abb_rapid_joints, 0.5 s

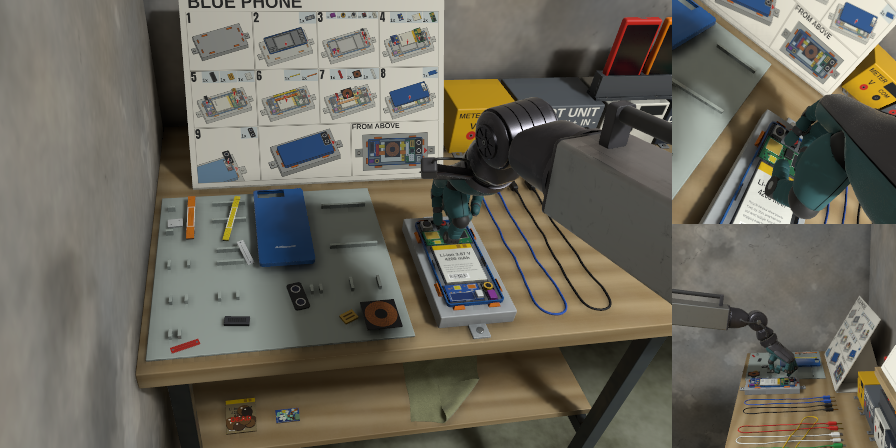R joints 55 79 175 -6 -52 18, 467 -595 46, -1 16 -99, 34 -93 -15, 6, tips 18 33 104, 16 72 111, 6 37 87, -9 31 78, -18 32 70. Torso joints 680. Base. Camera 487 55 588, 15 -74 -65, -97 -25 6
MoveAbsJ [55.2,79.4,174.6,-5.9,-51.5,18.1], vmax, fine, tool0;
g_MoveTo 5.9;
Set_thumb [17.5,33.4,104.1];
Set_index [16.2,72.0,110.7];
Set_middle [6.2,36.5,86.9];
Set_ring [-9.0,31.2,78.3];
Set_little [-18.1,32.0,69.8];
Set_torso [680.1];
Set_base [0.0,0.0,0.0];

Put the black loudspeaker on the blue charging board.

MoveAbsJ [46.1,79.2,158.2,-10.3,-49.9,31.7], vmax, fine, tool0;
g_MoveTo 1.7;
Set_thumb [17.5,33.2,104.1];
Set_index [18.3,62.9,104.7];
Set_middle [6.1,36.5,86.8];
Set_ring [-9.1,30.9,77.6];
Set_little [-17.8,32.2,70.4];
Set_base [0.1,0.0,0.0];
